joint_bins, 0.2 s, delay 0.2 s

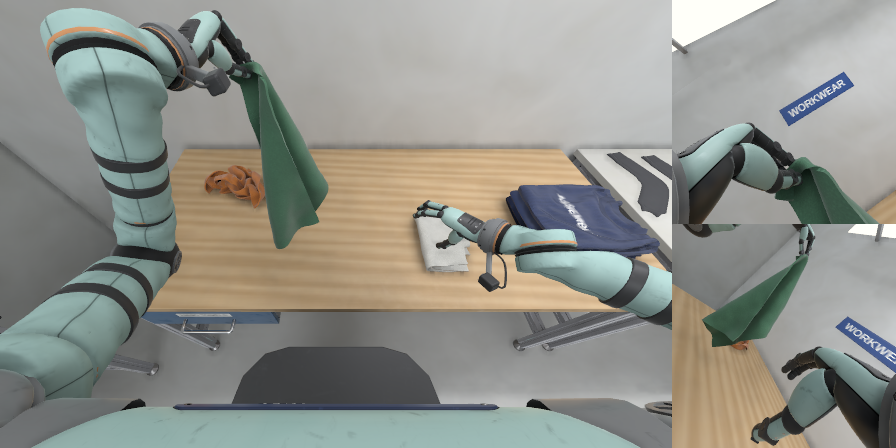R joints 10 77 -33 133 36 -24 44, 385 -206 1088, 36 30 -88, 68 56 47, 70, tips 12 -2 104, 18 81 105, 3 80 106. L joints 48 22 -2 127 55 -109 69, 506 144 1368, 61 -33 -72, -76 -2 -65, 1, tips 14 -28 106, 20 -42 105, 2 -41 106. Torso joints 405. Base. Head 0 53. Camera 71 -1 1529, 60 0 -80, 0 -100 0

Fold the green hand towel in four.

128 128 128 128 128 128 128 220 128 128 128 128 128 128 128 128 128 128 128 128 128 128 128 128 0 128 128 128 128 128 128 128 128 128 128 128 128 128 128 128
